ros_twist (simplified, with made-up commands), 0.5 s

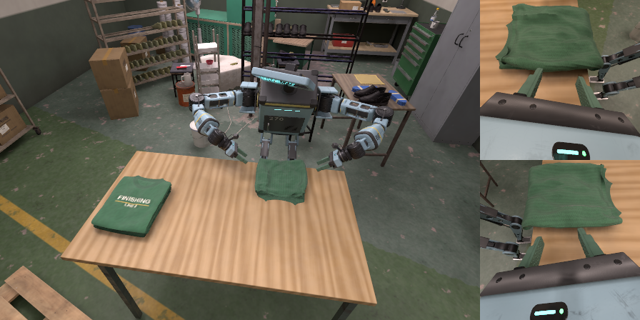R 481 -219 102, 1 79 -62, 97 13 18, 66. L 487 198 98, -2 -78 -63, -97 17 -19, 65. Base. Camera 1595 -114 1045, -75 -9 -65, -13 99 1

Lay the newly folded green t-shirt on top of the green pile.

right_twist: {linear: {x: -0.057, y: 0.002, z: -0.007}, angular: {x: -0.05, y: -0.41, z: 0.34}}
right_gripper: {position: 0.071}
left_twist: {linear: {x: -0.058, y: 0.001, z: -0.007}, angular: {x: 0.02, y: -0.42, z: -0.34}}
left_gripper: {position: 0.070}
cmd_vel: {linear: {x: 0.000, y: 0.000}, angular: {z: 0.000}}
